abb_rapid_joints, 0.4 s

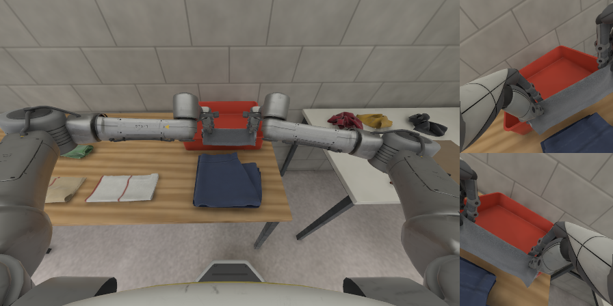R joints 60 47 -65 116 33 -75 84, 677 -93 192, 9 14 -99, 100 2 9, 3, tips 16 38 135, 27 56 136, 5 59 136, -11 49 130. L joints 70 51 -79 116 35 -68 93, 676 89 190, 8 -14 -99, -100 2 -9, 5, tips 17 -39 135, 25 -60 136, 6 -60 135, -11 -55 130. Torso joints 748. Base. Head 0 49. Camera 135 0 644, 66 0 -75, 0 -100 0
T_ROB_R: MoveAbsJ [60.1,47.4,-65.2,115.6,33.0,-75.2,83.7], vmax, fine, tool0;
T_ROB_R: g_MoveTo 3.0;
T_ROB_R: Set_thumb [16.4,38.1,135.1];
T_ROB_R: Set_index [26.6,55.9,136.3];
T_ROB_R: Set_middle [5.3,58.7,136.0];
T_ROB_R: Set_ring [-11.5,48.9,129.6];
T_ROB_L: MoveAbsJ [70.2,51.2,-78.8,115.8,35.3,-68.3,92.8], vmax, fine, tool0;
T_ROB_L: g_MoveTo 5.0;
T_ROB_L: Set_thumb [16.5,-38.7,134.8];
T_ROB_L: Set_index [25.0,-59.5,136.4];
T_ROB_L: Set_middle [6.1,-60.3,135.0];
T_ROB_L: Set_ring [-10.9,-55.1,130.2];
Set_torso [748.3];
Set_base [0.0,0.0,0.0];
Set_head [0.1,48.6];

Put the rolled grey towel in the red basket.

T_ROB_R: MoveAbsJ [63.7,42.5,-65.3,103.3,36.9,-70.5,78.0], vmax, fine, tool0;
T_ROB_R: g_MoveTo 0.2;
T_ROB_R: Set_thumb [21.6,76.3,116.6];
T_ROB_R: Set_index [19.2,33.1,125.5];
T_ROB_R: Set_middle [5.4,46.3,129.9];
T_ROB_R: Set_ring [-11.2,48.6,129.6];
T_ROB_L: MoveAbsJ [72.7,49.7,-79.5,105.0,41.0,-61.4,86.3], vmax, fine, tool0;
T_ROB_L: g_MoveTo 0.0;
T_ROB_L: Set_thumb [21.5,-76.8,116.8];
T_ROB_L: Set_index [20.8,-36.4,125.7];
T_ROB_L: Set_middle [5.8,-50.3,130.3];
T_ROB_L: Set_ring [-10.9,-51.8,129.1];
Set_base [0.0,-0.3,0.0];
